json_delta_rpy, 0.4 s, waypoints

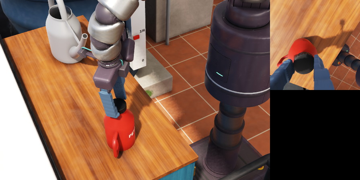R 582 61 184, -16 -13 -98, -72 -66 21, 55. Camera 880 789 949, -32 -66 -69, -88 47 -4

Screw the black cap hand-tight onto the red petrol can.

{"arm": {"position": {"x": -6.0, "y": 13.9, "z": -7.5}, "rotation": {"roll": -0.4, "pitch": -0.2, "yaw": -35.1}, "grip": 0.39}}
